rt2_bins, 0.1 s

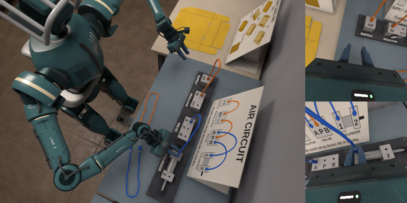R 586 -157 950, 77 1 -64, 1 -100 0, 13. L 437 347 971, 61 -1 -79, -1 -100 0, 32. Base. Camera 604 -342 1836, -22 38 -90, 91 41 -5

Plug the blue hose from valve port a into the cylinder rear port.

0 127 128 125 128 128 128 255 128 128 128 128 128 128 182 128 128 128
